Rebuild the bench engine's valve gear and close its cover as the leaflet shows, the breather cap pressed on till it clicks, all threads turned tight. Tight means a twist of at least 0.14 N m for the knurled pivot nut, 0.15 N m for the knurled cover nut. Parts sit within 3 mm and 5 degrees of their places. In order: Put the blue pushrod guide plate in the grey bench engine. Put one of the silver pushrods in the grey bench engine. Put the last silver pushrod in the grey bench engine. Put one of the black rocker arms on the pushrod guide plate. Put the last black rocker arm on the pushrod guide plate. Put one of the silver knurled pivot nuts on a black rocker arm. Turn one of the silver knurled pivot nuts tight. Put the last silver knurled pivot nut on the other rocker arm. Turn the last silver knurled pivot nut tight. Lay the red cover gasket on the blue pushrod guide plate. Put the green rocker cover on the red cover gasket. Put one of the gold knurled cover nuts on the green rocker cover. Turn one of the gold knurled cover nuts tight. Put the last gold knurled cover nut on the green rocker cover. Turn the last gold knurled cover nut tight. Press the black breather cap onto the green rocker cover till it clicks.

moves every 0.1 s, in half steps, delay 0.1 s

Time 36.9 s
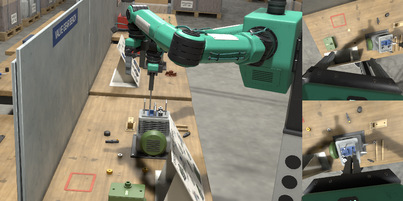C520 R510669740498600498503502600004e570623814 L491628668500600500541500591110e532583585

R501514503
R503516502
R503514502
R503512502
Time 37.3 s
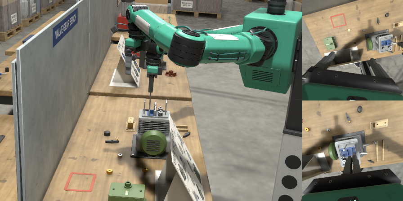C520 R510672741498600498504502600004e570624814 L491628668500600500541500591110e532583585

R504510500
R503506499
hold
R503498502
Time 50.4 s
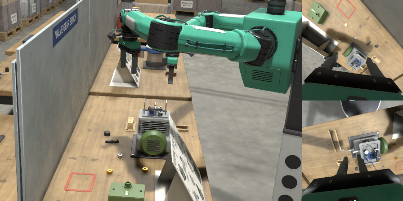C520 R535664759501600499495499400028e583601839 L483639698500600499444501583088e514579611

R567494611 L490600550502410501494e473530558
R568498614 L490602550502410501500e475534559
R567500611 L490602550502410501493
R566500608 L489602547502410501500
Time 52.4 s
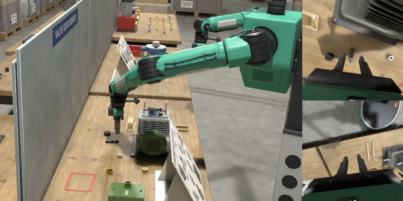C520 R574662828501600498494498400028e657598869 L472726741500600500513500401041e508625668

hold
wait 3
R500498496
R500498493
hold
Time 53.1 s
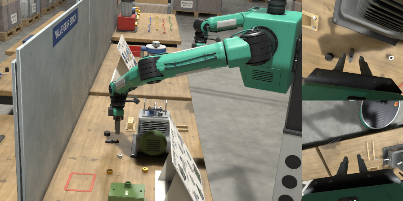C520 R574662827501600498493498400028e657598869 L472726741500600500513500401041e508625668

hold
hold
L492510498
L483524497
L479534497502498501500
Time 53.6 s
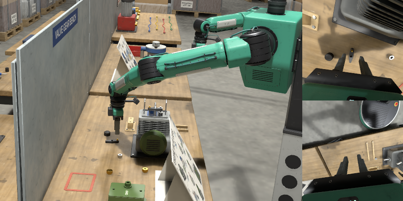C520 R574662827501600498493498400028e657598869 L471727740500600500513500401041e508625669

L476538498502496501500
L486538496
L495532497
L499528497
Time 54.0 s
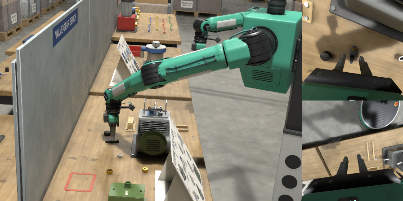C520 R574662827501600498493498400028e657598869 L466736740500600500515500401041e512632674

L499522497
L502512497
hold
L502500497
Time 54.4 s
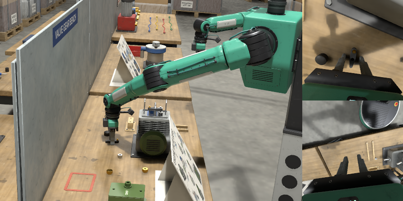C520 R574662827501600498493498400028e657598869 L466741740500600500515500401041e514636677

hold
L502500497500500500460
hold
hold
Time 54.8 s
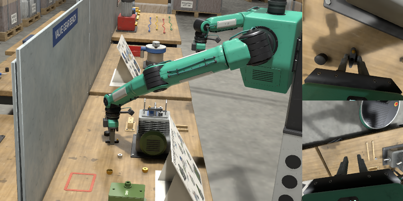C520 R574662827501600498493498400028e657598869 L466741740500600500515500401019e514636677

hold
L503496499
L503478499500502500500
L505452499500510500500
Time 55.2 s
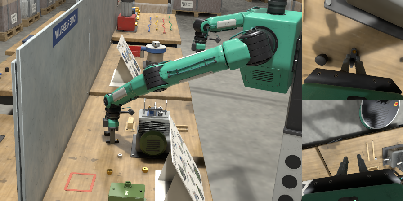C520 R574662827501600498493498400028e657598869 L466740740500600500515500401017e514636677

R502496497 L520428498500540500500
L535412495500572500500
L544404496500588500500
L546404497500592500500
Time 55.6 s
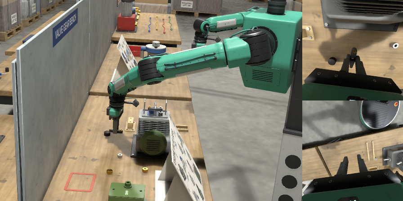C520 R574662827501600498493498400028e657598869 L471724740500600500476500403017e508625669

L544406496498592499500e482436471
L544406496499592497500
R501498498 L546404497499592497500
L546404497500592500500
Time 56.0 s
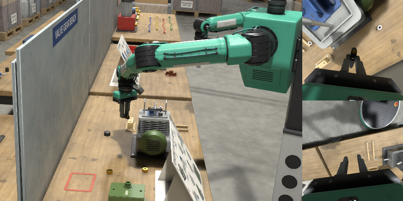C520 R574662827501600498493498400028e657598869 L481704740500600500419500441017e504611660

L543404497500592500500
L543406497499592497500
L544406496499592497500e497446489
L546406497500592500500
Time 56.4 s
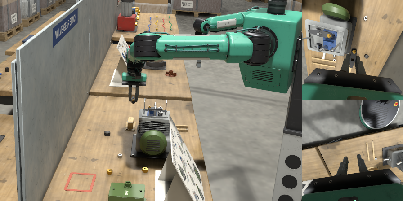C520 R574662827501600498493498400028e657598869 L490683740501600499400501507017e503599654

L550414497500592500500
L558428497499590497500
L572454496499590497500
L582482495500590500500
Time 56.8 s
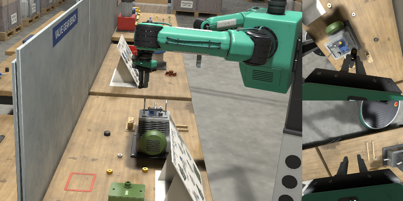C520 R574662827501600498493498400028e657598869 L502666740501600499428501569017e503589650

L573514498501590498500e499506513
L555538497501586498500e499518518
L530546497501570498500e498526511
L511542497501548498500e499524513
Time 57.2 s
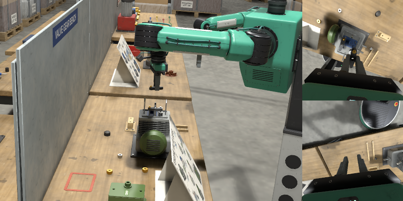C520 R574662827501600498493498400028e657598869 L516671740501600499487501599017e503590652

L504524498500524500500e500514512
Re497502501 L502506497
hold
hold
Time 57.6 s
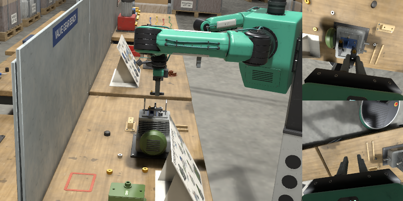C520 R574662827501600498493498400028e657598869 L516675740501600498503502600017e502592653

hold
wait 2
L499498497
hold
hold
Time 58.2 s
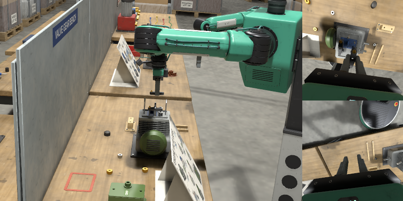C520 R574662827501600498493498400028e657597869 L516676740501600498502502600017e502592653

hold
L499516497
L498532499
L497536498
L497534498500500500500
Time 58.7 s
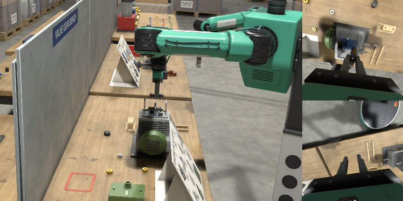C520 R574662827501600498493498400028e657597869 L516679740502600498502502600017e502594654

L501528498
L501520498
L501518498
L501518498
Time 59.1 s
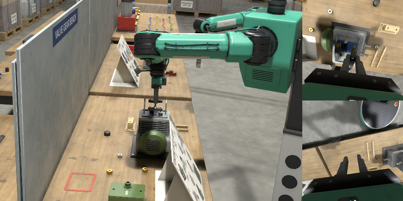C520 R574662827501600498493498400028e657597869 L515686740502600498502502600017e502598655

L502516497
L502512497
L502506497
hold
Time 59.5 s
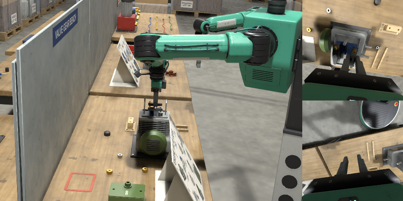C520 R574662827501600498493498400028e657597869 L515690740502600498503502600017e503600656

hold
L502498497500500500510
hold
hold
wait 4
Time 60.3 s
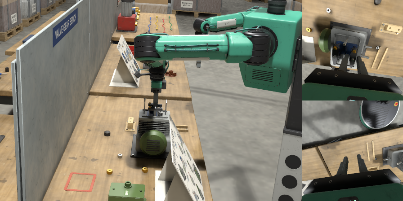C520 R574662827501600498493498400028e657597869 L516690740501600498503502600027e503601656

hold
L499496497
L501480498
L501458498
L500436496
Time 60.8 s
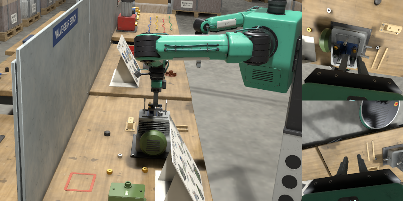C520 R574662827501600498493498400028e657597869 L515689740502600498502502600027e503600655

L498426492500498500503
L478434471500482500500
L458450445500462500500
L439462422500448500500
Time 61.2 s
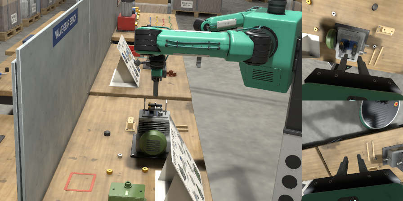C520 R574662827501600498493498400028e657597869 L513674738501600498497502600030e503592650

L430476410500438500505e514484413
L430502410499434502500e515494423
L437528421499432502500
L451566441500434500500
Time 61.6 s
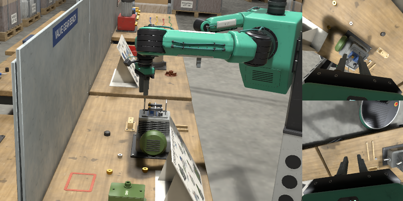C520 R574662827501600498493498400028e657598869 L499670720501600499453502588035e505589631

L462598454500434500505
L468612460499434502500
L468612460499434502500e503552499
L469610461501436503500e503550502
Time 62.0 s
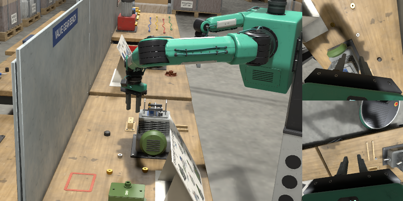C520 R574662827501600498493498400028e657598869 L489689708502600499415502553040e507599625

L469610461501436503505e504554505
L471604462500440500500
L473592468502446501500
L482570476501458503500
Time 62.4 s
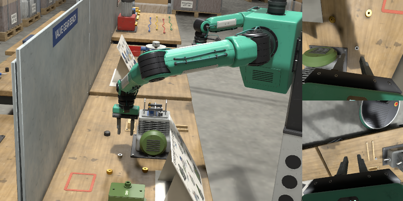C520 R574662827501600498493498400028e657598869 L482714700502600499400502507045e508611625

L488544484501472503500
L495520493
L501504498500498500500
L503498499500500500500
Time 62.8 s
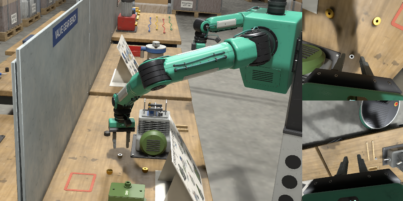C520 R574662827501600498493498400028e657598869 L479725696501600500401501485045e509617626

hold
L500500500
L499514509
L498530520
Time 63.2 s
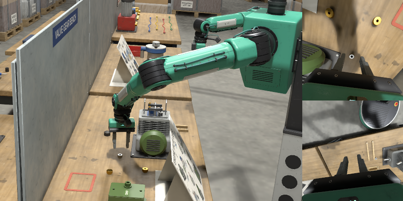C520 R574662827501600498493498400028e657598869 L479726696501600500401501484045e509617626

L499542522
L499546522
L499542513
L500532504
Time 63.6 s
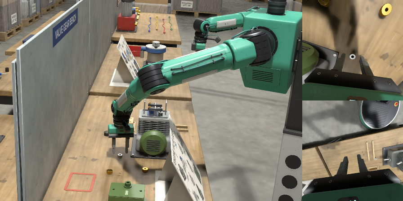C520 R574662827501600498493498400028e657598869 L478735701501600499401501485045e509623633

L503516499
hold
hold
hold
hold
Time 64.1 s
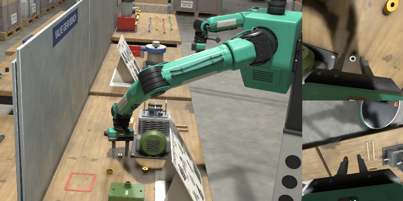C520 R574662827501600498493498400028e657598869 L478738701501600500401501485045e509626635

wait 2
L501498498500500500460
L503498499500500500460
L503498499500500500465
hold
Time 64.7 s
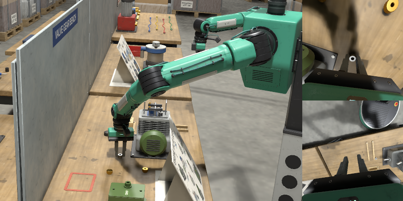C520 R574662827501600498493498400028e657598869 L478738702501600499401501485021e509626635

L501486498
L501464498
L505436503500490500500e492462486
L513412510500472500500e490452485
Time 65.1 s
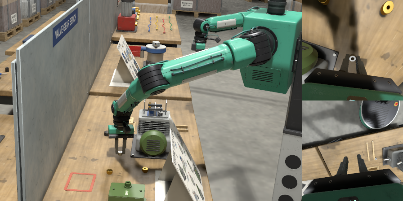C520 R574662827501600498493498400028e657598869 L478733702501600499401500484020e509624634

L521394519500450500500e491448483
L529382526500430500500
L534374529499418497500
L535372532499414497500
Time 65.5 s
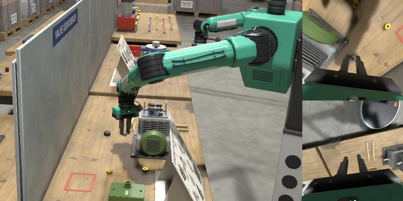C520 R574662827501600498493498400028e657598869 L483709707500600500417500444020e508612629

L535372532498414499500e494446499
L536372533499414497500e493446508
L539376537499412497500e494450510
L543382541498412499500e491456523
